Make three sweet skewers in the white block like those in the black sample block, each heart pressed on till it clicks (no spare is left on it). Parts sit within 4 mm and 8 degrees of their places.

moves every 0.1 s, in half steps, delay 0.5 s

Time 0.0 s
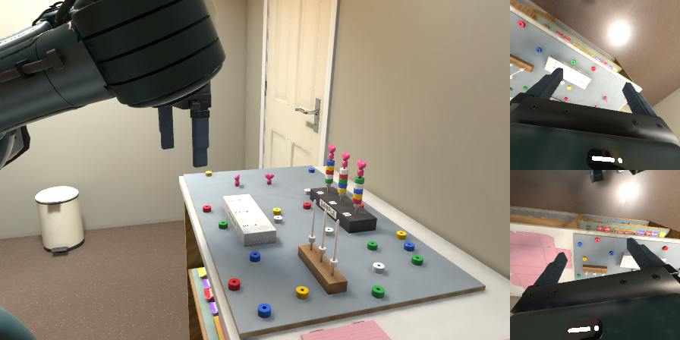C518 R473542392500600500441500580110e484499319 L451531475501600500441500581110e380490498

hold
B501501499
B503504496
B506508491
B509513486
B512517482
B514521478
B517523474
B520526471
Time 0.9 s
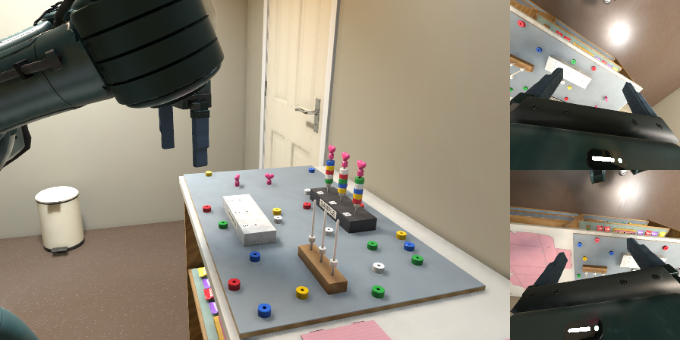C518 R473542393500600500442500581110e483499319 L452530476501600500442500582110e382490500

B521529469
B523532466
B525533463
B526534462
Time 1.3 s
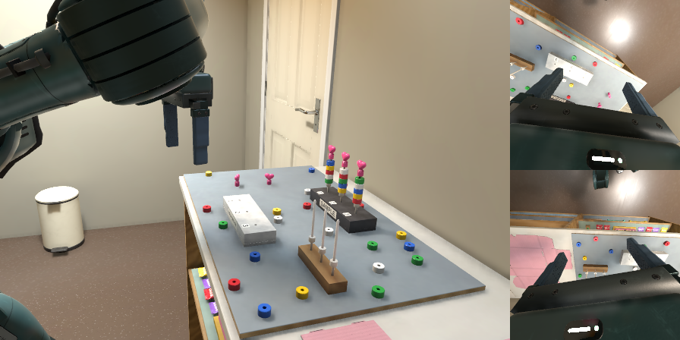C518 R474542397500600500447500585110e479499323 L458530481501600500448500585110e390490510

B526536461
B526536461
B527536460
B527536461
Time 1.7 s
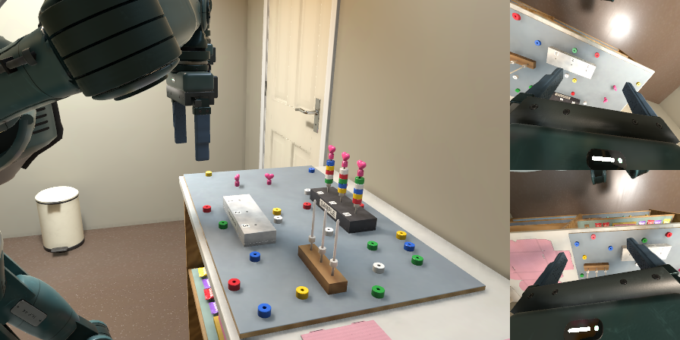C518 R475542402500600500455500589110e474499327 L467530487501600500456500590110e400490520

B526535462
B525533463
B523531465
B522529468
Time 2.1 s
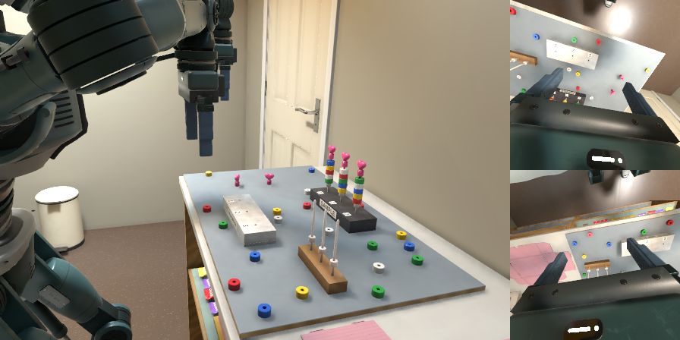C518 R478542410500600500468500595110e466499337 L481530495501600500469500595110e421490539

B520527470
B517524474
B515521477
B512517481
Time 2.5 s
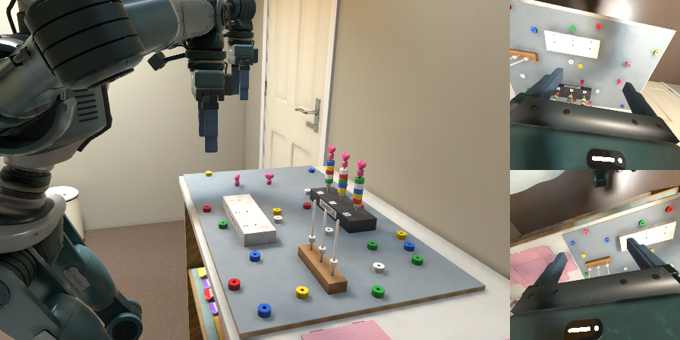C518 R481542416500600500477500597110e462499343 L493531500501600500478500598110e435490548

B510514485
B507510490
B504505495
hold
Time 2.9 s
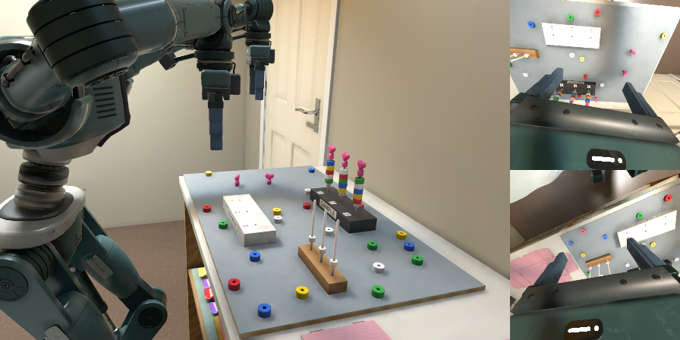C518 R484542420500600500487500599110e458499351 L504531503501600500488500599110e454490557

hold
hold
hold
R506500499498510499460 L505506504499492502460
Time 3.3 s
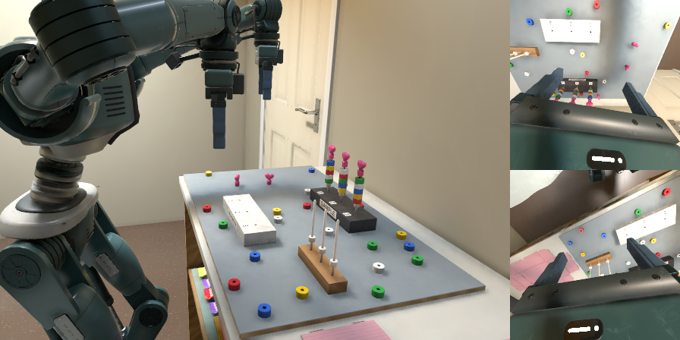C518 R485542422500600500490500600110e457499353 L508531505501600500491500600110e460490560

R514502498497522500460 L510514507499482502460
R524504498494538501460 L517526515499468504460
R534506498493554500460 L522536521498456506460
R540508497492566497460 L525544526498448506460
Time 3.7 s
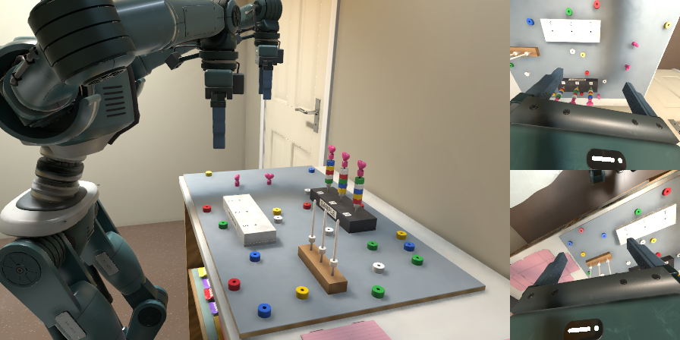C518 R485542422500600500490500600110e457499353 L508531504501600500491500600110e460490560

R540512497492572497460e516490519 L527548527498444506460
R540514500495574496460e515488521 L529552529497440508500
R540516503498576496467e514492518 L529556529495440506500
R539518501498576496500e514494518 L528558526496440505500
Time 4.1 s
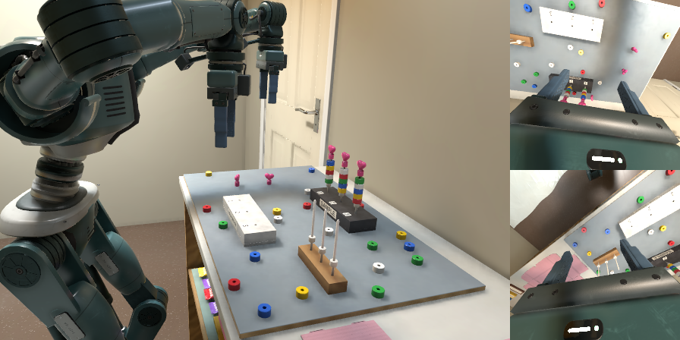C518 R490543421500600496519504598078e459498356 L511536507498600498468501595080e461493561

R538520503498576496500 L531558523495440504500
R540520507499574494500 L532560521493440502500
R540522510502574494500 L532562521493440502500
R542524514504576491500 L536562519490442500500
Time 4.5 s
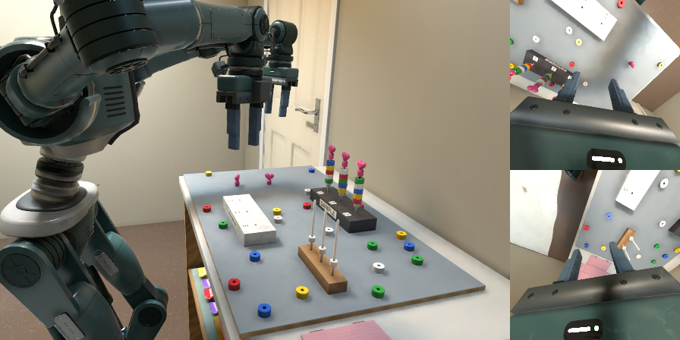C518 R499546421499600493569506573042e463496360 L518547514494600494430500572044e462498563

R544524515506576492500 L539562519490442497500e500526510
R546522519507574490500 L540562520490440497500
R549522518508574489500e515498521 L542562521488440496500
R552520521508574489500 L541564523486442495500
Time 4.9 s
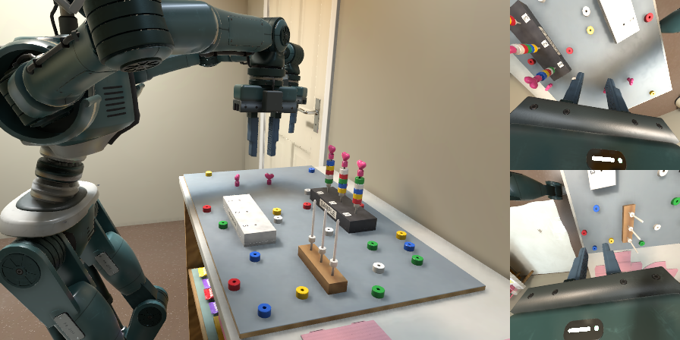C518 R508550423498600494597504523027e466496365 L525561519496599486405501532040e463505565

R553516522511574488500 L543562527485442494500
R555518523512574487500 L542562531485442494500
R555518523514572488500 L539560531485444494500
R552516521514564488500 L533554532485448494500
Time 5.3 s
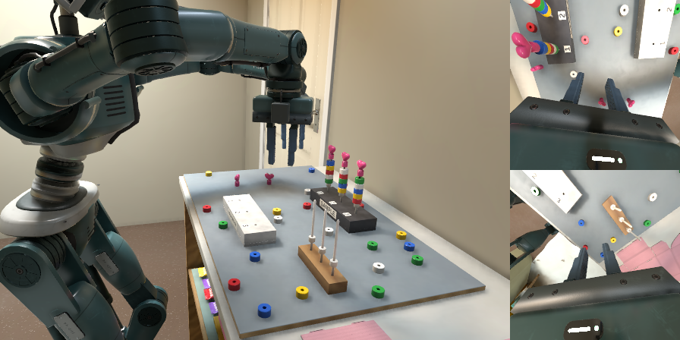C518 R518556427502600499594497466027e470497369 L534575523506597478401503487040e463512566

R544512518513556490500 L526546532488456493500
R532508511509540492500 L519532524491470496500
R520504507506524495500 L512518514494482498500
R508502503 L504508505498492499500
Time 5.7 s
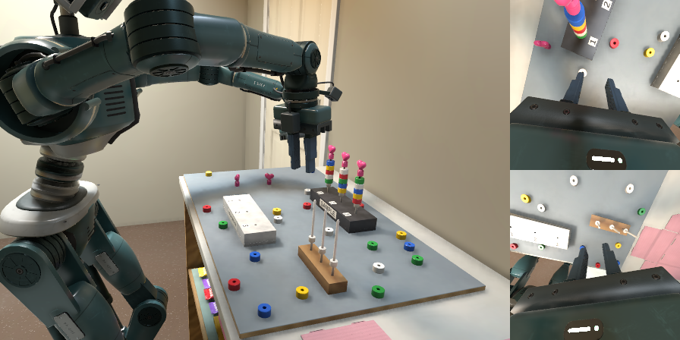C518 R530560432512599504560496420027e474498374 L543589529521594472416503445040e462521569

R502500501501502498500 L500502503
R500500500
hold
hold
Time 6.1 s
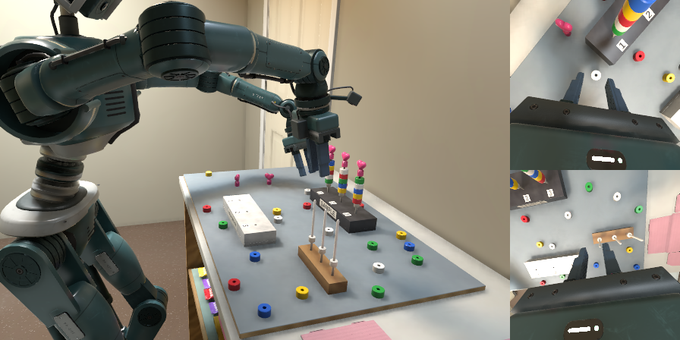C518 R538562435519598507532500405027e476499377 L547596535531591471433500426040e461525570

hold
R495518494e498500496 L499504494
R491538486 L498512489
R489550484 L500530483
R491560488 L500544480
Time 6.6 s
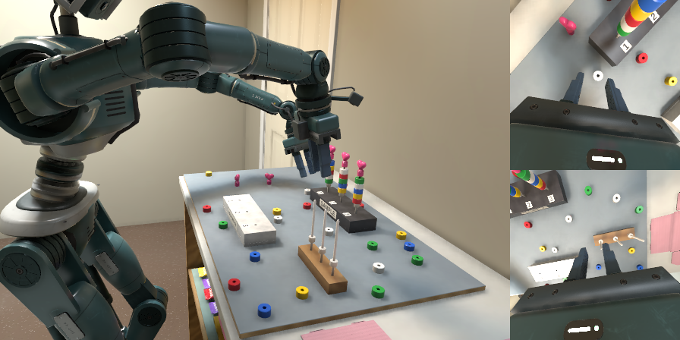C518 R538562435520598507531500405027e476500377 L547596535532591472433500426040e461525570

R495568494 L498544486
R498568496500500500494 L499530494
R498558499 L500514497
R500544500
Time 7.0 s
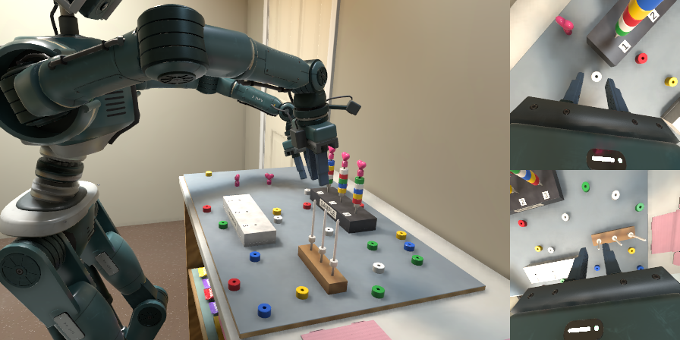C518 R536569433520598507531500405027e475501375 L547599533532591472433500426040e462527569

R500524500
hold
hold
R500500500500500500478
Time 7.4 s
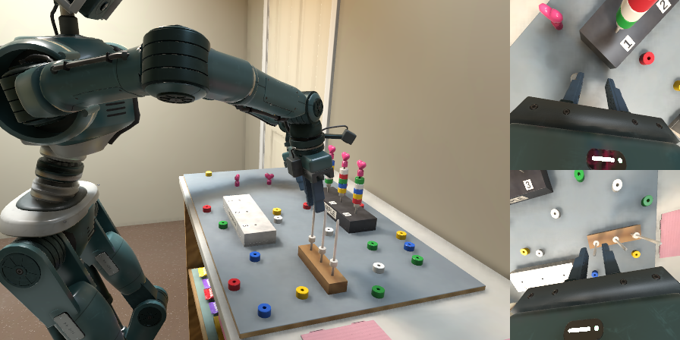C518 R536583432520598507531500405021e477508375 L547606531531591472433500426040e463531567

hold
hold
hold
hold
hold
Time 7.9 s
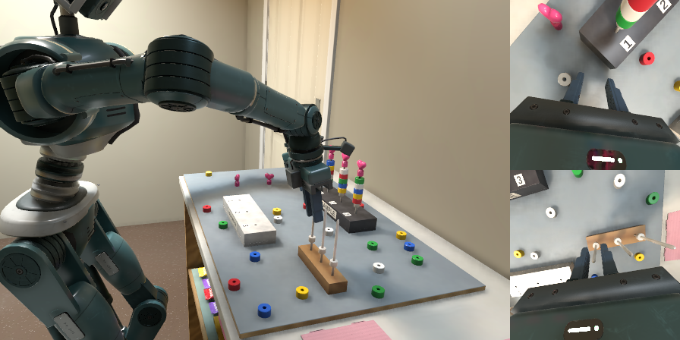C518 R536586432520598507531500405021e477509375 L547606531532591472433500426040e463531567

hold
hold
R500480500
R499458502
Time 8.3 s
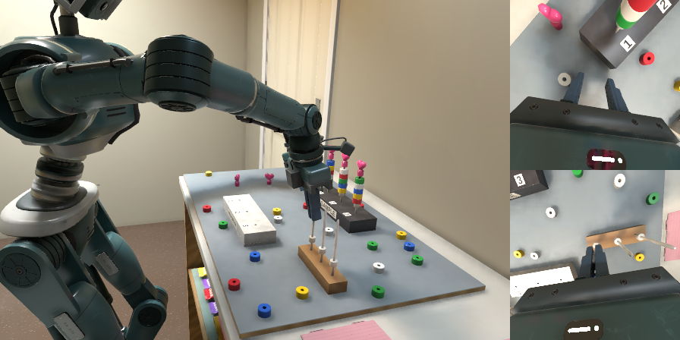C518 R536586432520598507531500405003e477509375 L547606531532591472433500426040e463531567

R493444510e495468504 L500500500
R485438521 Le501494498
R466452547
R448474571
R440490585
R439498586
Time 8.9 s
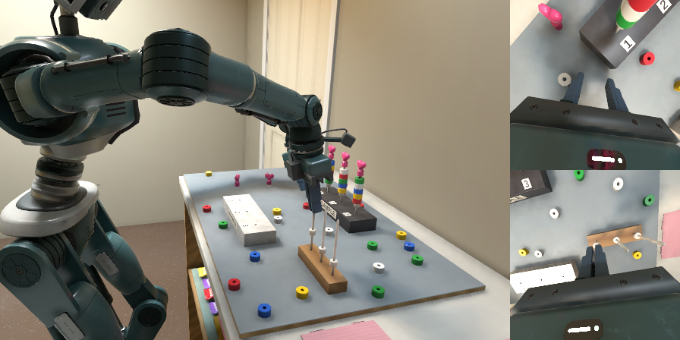C518 R535578433520598507531500405003e476505375 L547606531532591472433500426040e463531567

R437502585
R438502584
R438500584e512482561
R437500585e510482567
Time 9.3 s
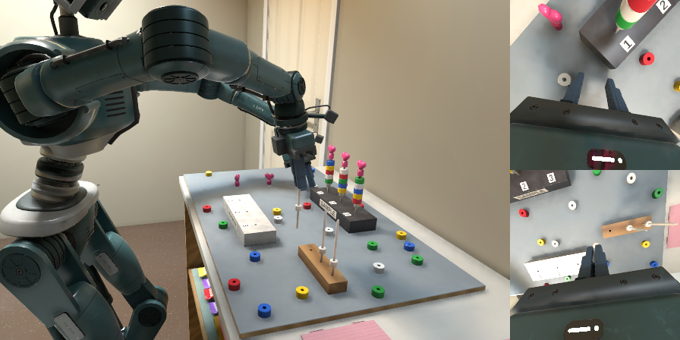C518 R525571447520598507531500405003e477499380 L547606531532591472433500426040e463530567

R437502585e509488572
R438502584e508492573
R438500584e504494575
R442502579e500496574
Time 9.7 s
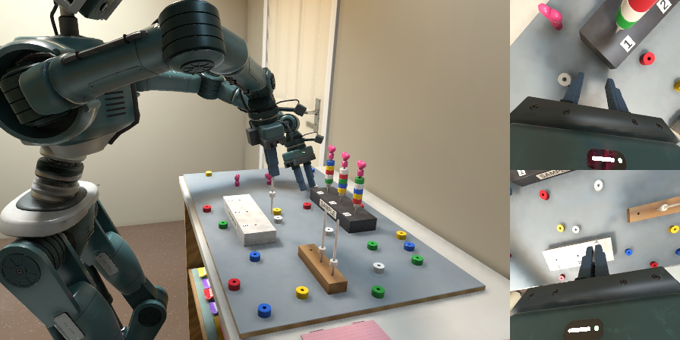C518 R511572465520598506531500405003e480496392 L547606531531591472433500426040e463530567

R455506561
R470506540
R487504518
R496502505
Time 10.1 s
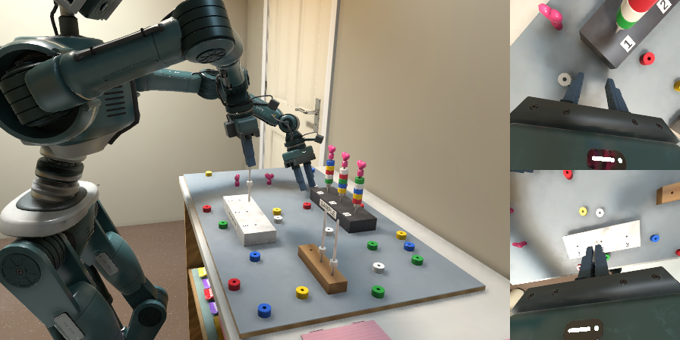C518 R496572484520598506531500405003e481494409 L547606531532591472433500426040e463530567

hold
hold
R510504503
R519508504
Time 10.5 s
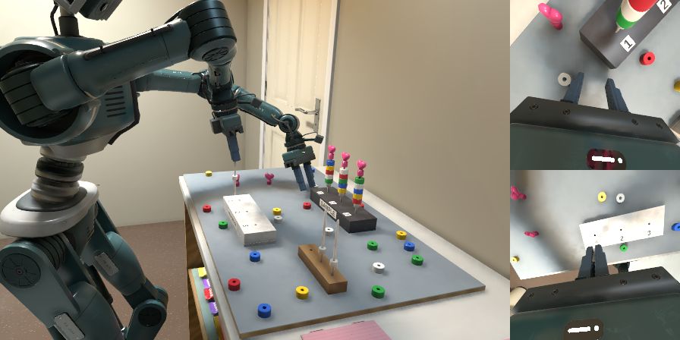C518 R489573493520598506531500405003e481494419 L547606531532591472433500426040e463530567

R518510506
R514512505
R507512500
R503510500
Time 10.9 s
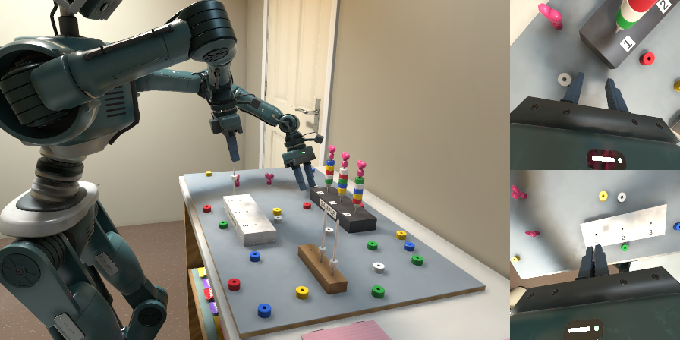C518 R490573493520598507531500405003e481495419 L547606531532591472433500426040e463530567

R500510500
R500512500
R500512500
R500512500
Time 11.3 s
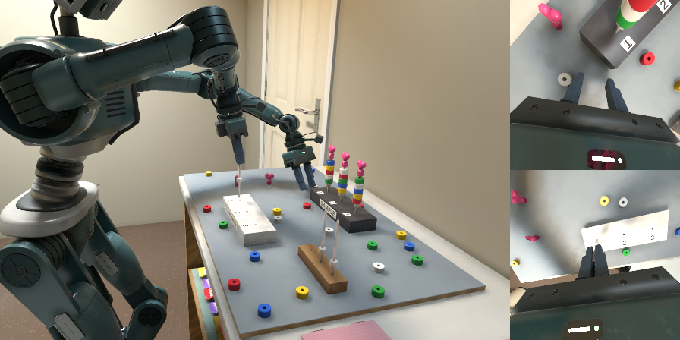C518 R493576494520598506531500405003e481497420 L547606531532591472433500426040e463530567

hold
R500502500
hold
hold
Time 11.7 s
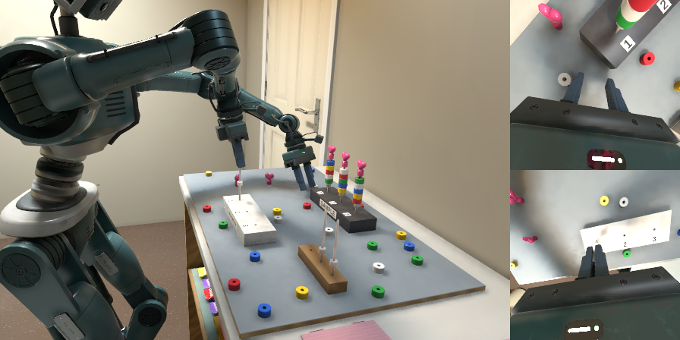C518 R493578494520598507531500405003e482498420 L547606531532591472433500426040e463530567

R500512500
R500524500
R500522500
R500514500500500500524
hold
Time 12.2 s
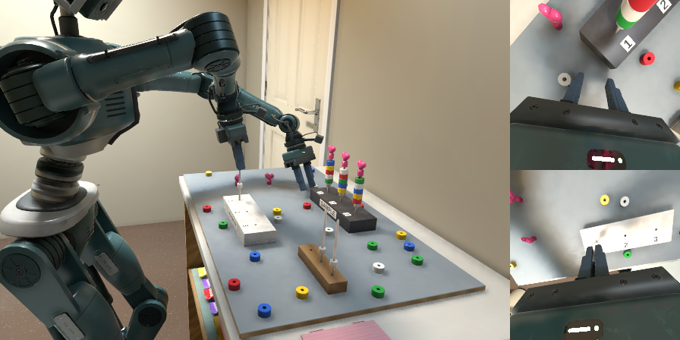C518 R493579494520598507531500405003e482499421 L547606531532591472433500426040e463530567

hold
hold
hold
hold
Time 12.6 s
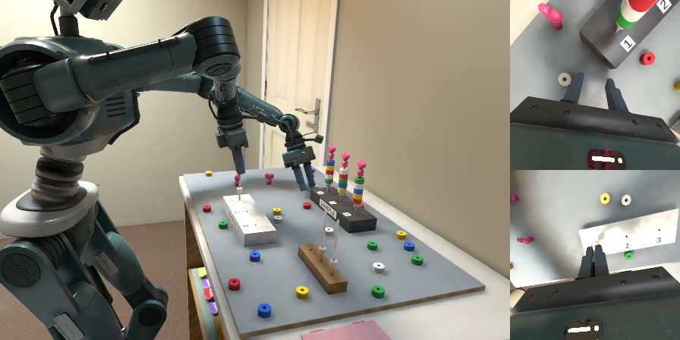C518 R493583494520598507531500405003e483501421 L547606531532591472433500426040e463530567

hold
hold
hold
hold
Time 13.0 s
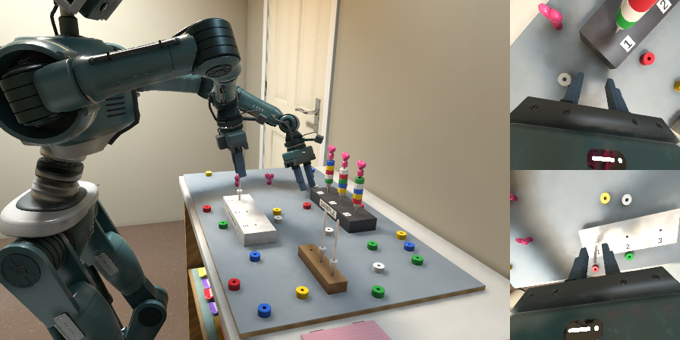C518 R493584494520598507531500405027e483501421 L547606531532591472433500426040e463530567

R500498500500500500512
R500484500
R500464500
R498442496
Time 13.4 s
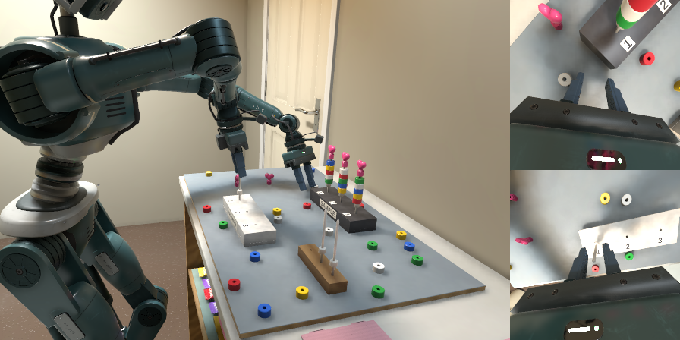C518 R493584494520598507531500405027e483501421 L547606531532591472433500426040e463530567

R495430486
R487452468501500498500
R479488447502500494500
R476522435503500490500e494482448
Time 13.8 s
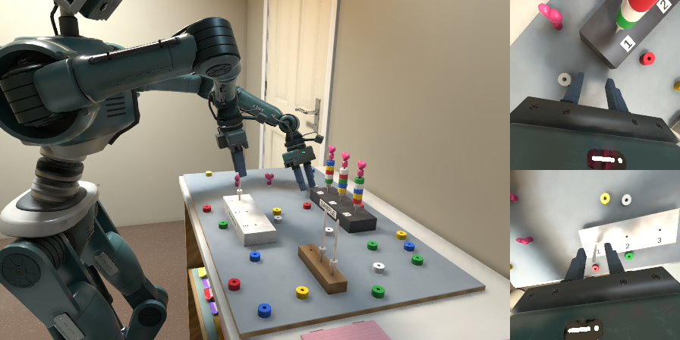C518 R493581494520598507531500405039e482499421 L547606531532591472433500426040e463530567

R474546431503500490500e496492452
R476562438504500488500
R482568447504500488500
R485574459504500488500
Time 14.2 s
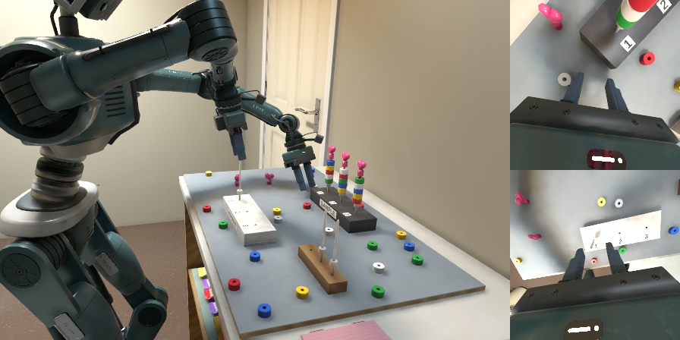C518 R491570489521597507531500405039e480492412 L547606531532591472433500426040e463530567

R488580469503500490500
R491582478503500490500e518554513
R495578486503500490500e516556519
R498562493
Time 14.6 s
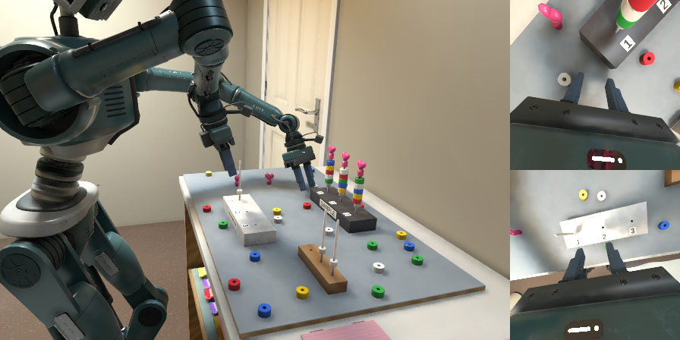C518 R486581475530595510532500405039e481493404 L547606531532591472433500426040e463530567

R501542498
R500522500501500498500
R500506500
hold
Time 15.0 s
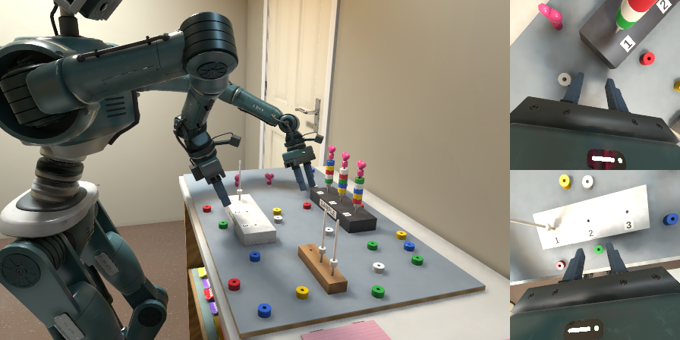C518 R484598469538592513531500405039e484505406 L547606531532591472433500426040e463530567

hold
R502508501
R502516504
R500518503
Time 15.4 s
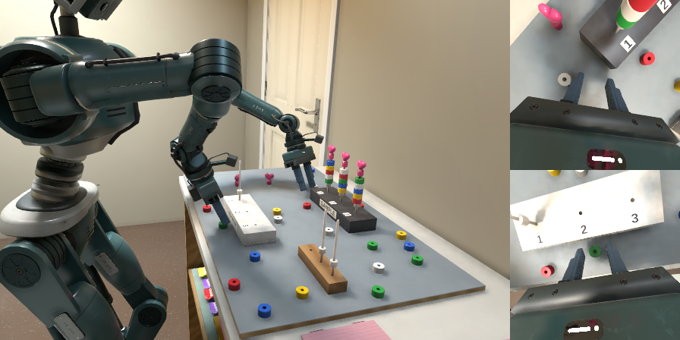C518 R484606468540591514531500405039e485511406 L547606531532591472433500426040e463530567

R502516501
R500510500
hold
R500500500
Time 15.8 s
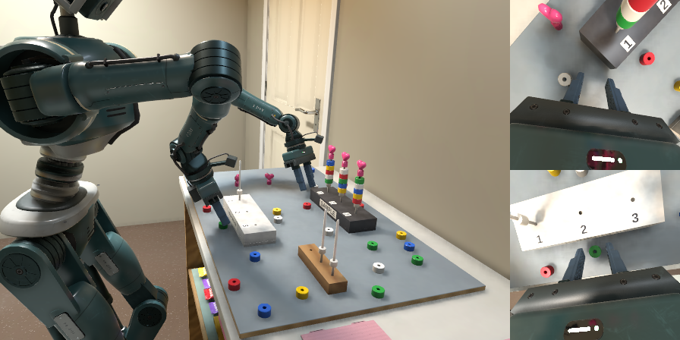C518 R484608468540591514531500405039e486512407 L547606531532591472433500426040e463530567

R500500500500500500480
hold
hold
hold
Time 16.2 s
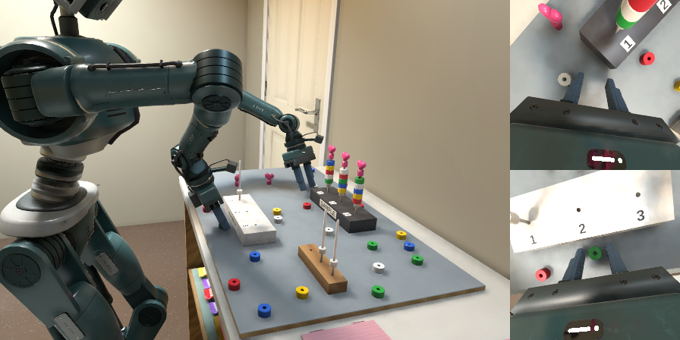C518 R484610469540591514531500405039e486514407 L547606531532591472433500426040e463530567

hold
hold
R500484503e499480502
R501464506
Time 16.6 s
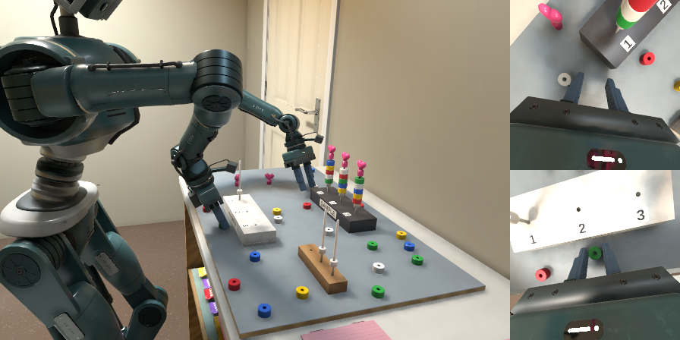C518 R484610469540591514531500405022e486514407 L547606531532591472433500426040e463530567

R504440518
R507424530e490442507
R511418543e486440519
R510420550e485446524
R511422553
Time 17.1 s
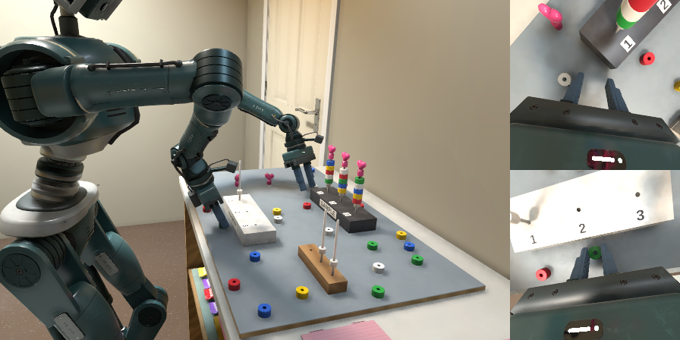C518 R484608469540591514531501405022e485510407 L547606531531591472433500426040e463530567

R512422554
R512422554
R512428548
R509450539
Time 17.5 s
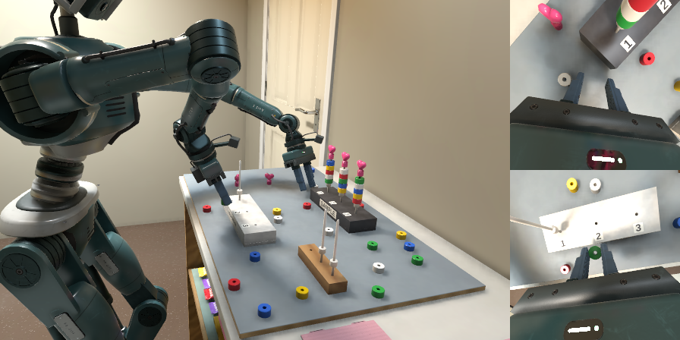C518 R486591476540591514531500405022e483498410 L547606531531591472433500426040e463530567

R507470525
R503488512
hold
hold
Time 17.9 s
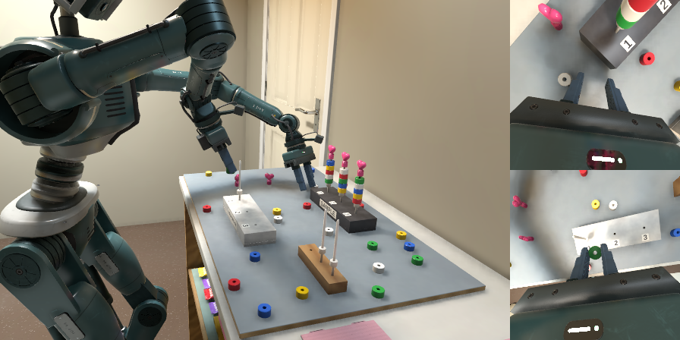C518 R488574488540591513531500405022e480491415 L547606531532591472433500426040e463530567

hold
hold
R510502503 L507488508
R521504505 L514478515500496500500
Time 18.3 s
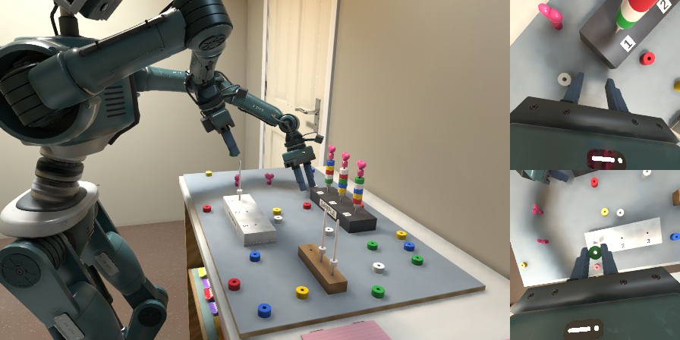C518 R489568493540591513531500405022e479489417 L547606531532591472433500426040e463530567

R521508505 L517482520500480500500
R514510505 L517492520500460500500
R508510503e500500507 L516496519500446500500
R504510501 L515498521500436500500
R500514500 L515502521501432498500
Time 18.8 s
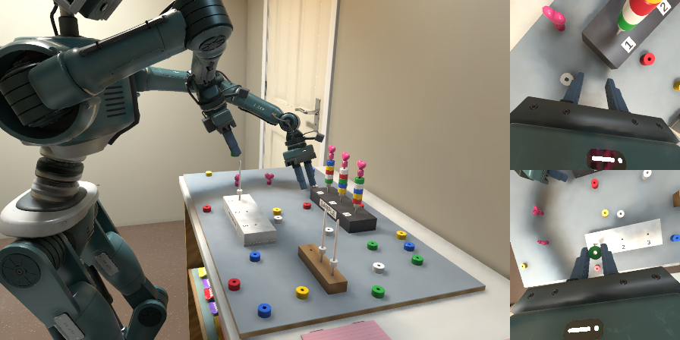C518 R491569494540591513531500405022e479490417 L549604533532591472434500425040e463529567

R500522500 L513504520503432500500
R500536500e504508501 L512506521500430500500e517494470
R498548499e508524513 L510508520500434500500e515504469
R499560502 L507514515500450500500
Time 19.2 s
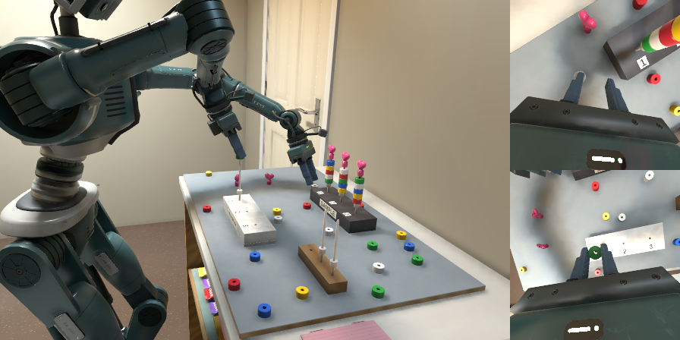C518 R493571494540591513531500405022e480491418 L552603537540591486467500405040e464524565

R500566500 L506516509500470500500
R500560500 L502512504500486500500
R500546500
R500528500
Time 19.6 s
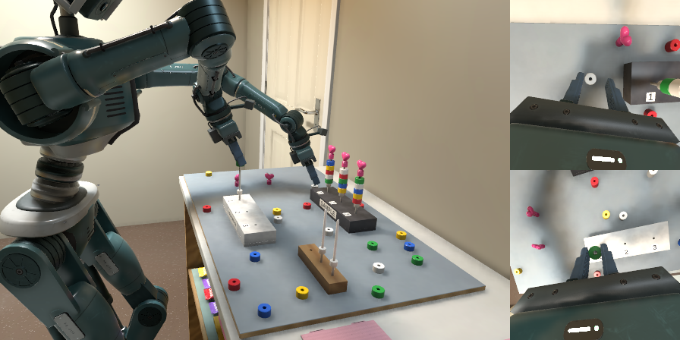C518 R493577494540591514531501405022e480493420 L554604541542591505512500401040e467522561

R500514500500500500518
R500506500
hold
hold
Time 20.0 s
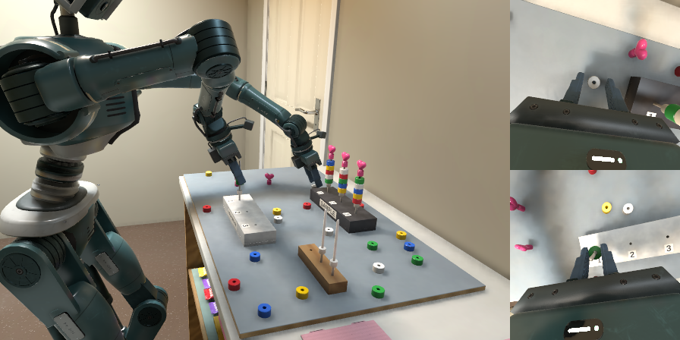C518 R493591494540591513531500405022e483503423 L555606543540591514532500405040e469524556

hold
hold
R500480500 L500506500
R500456500e492466494 L498514499
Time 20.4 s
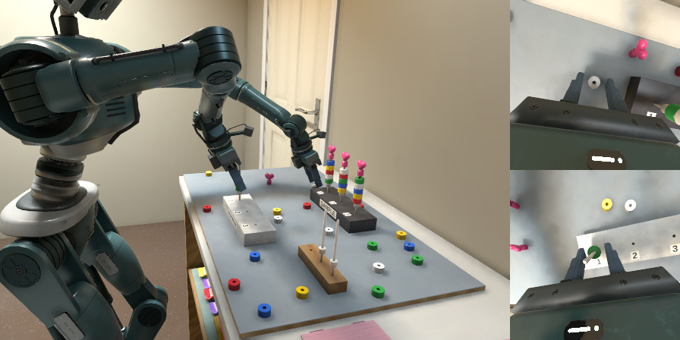C518 R493593494540591513531500405040e483504424 L555606543540591514531500405040e469524556

R501428496499500502500 L498516499
R503404492498500503488 L500512500500500500480
R509396484499500504500 L500508500
R516404475498500506500
R528432456498500506500
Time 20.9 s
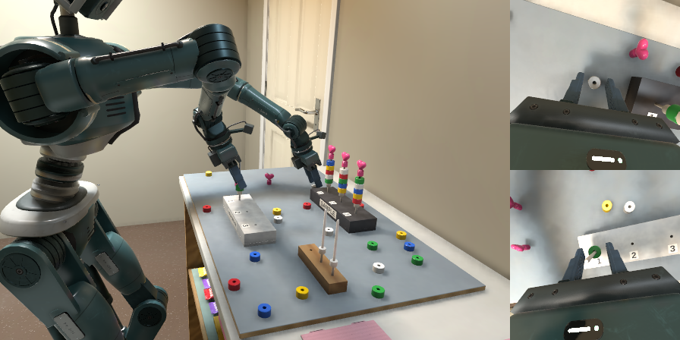C518 R493589494540591513531500405040e482501423 L555608543540591513531500405040e469525556

R539462437498500506500
R548490421498500506500 L501500498500500500496
R555504412498500506500
R555510409497500508500e490514423
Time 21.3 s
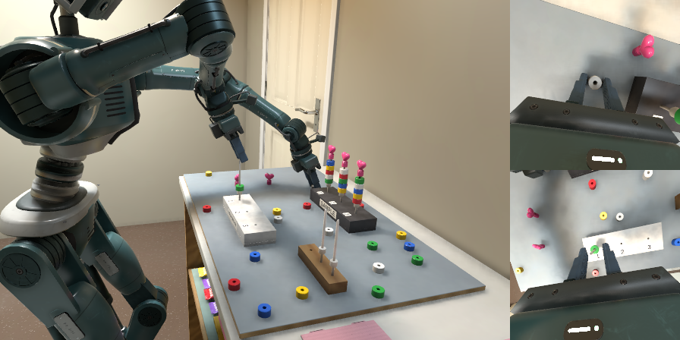C518 R495567491537592512531500405028e479490414 L555610543540591513531500405023e469526555

R555510409497500508500e487514430
R555508409497500508500
R556510407497502508500
R555510409498500506500
